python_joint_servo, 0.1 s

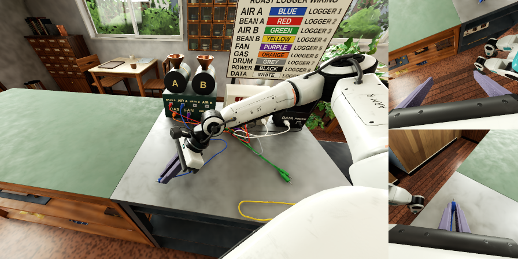R joints 106 52 -124 120 -78 30 -21, 417 -75 868, 13 60 -79, 98 -22 0, 12. L joints 95 97 -68 121 -70 99 -22, 328 392 1020, 16 -20 -97, -77 -64 0, 128. Torso joints 321. Base. Head -29 40. Camera 145 -41 1300, 67 -37 -64, -49 -87 0
right.servo_j([1.845, 0.900, -2.158, 2.094, -1.359, 0.525, -0.370])
right.gripper.move(0.012)
left.servo_j([1.651, 1.691, -1.193, 2.114, -1.224, 1.722, -0.380])
left.gripper.move(0.128)
torso.move(0.321)
base.move(0.000, 0.000, 0.000)
head.move(-0.506, 0.700)

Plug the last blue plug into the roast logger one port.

right.servo_j([1.951, 0.960, -2.168, 2.163, -1.394, 0.565, -0.226])
right.gripper.move(0.000)
left.servo_j([1.643, 1.699, -1.205, 2.122, -1.232, 1.705, -0.386])
torso.move(0.326)
